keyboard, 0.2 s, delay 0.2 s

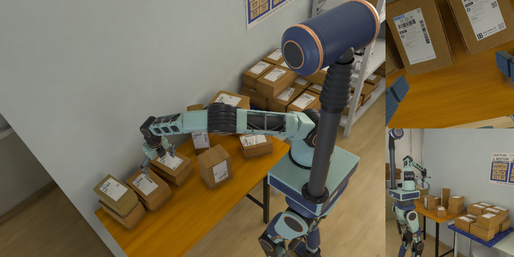R -327 1056 892, -12 98 13, 74 0 67, 138. Base. Camera 2027, -11 68 72, 99 16 0

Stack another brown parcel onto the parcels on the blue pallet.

B 0 9 0.0
